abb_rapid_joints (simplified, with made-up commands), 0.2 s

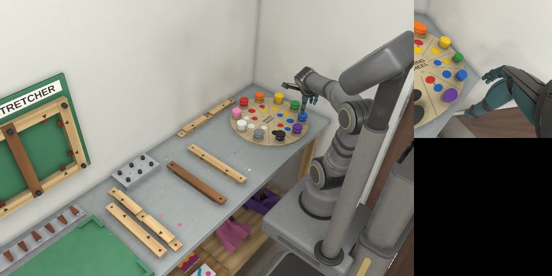R joints 32 -18 -2 127 -37 52 69, 293 -251 154, 1 0 -100, 8 -100 1, 75, tips 13 -4 105, 18 83 106, 3 83 105. Torso joints 495. Base. Camera -224 878 1019, 52 -55 -65, -74 -68 -1
MoveAbsJ [32.3,-18.1,-2.1,126.5,-37.2,52.1,69.3], v10, fine, tool0;
g_MoveTo 74.6;
Set_thumb [13.0,-4.2,104.6];
Set_index [18.3,82.8,105.5];
Set_middle [3.3,83.2,105.3];
Set_torso [495.3];
Set_base [0.0,0.0,0.0];

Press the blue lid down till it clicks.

MoveAbsJ [32.2,-21.8,-1.4,127.6,-36.0,55.1,67.8], v100, fine, tool0;
g_MoveTo 74.7;
Set_thumb [13.1,-4.3,104.6];
Set_index [18.2,82.8,105.5];
Set_middle [3.3,83.7,105.0];
Set_base [-0.1,-0.1,0.0];
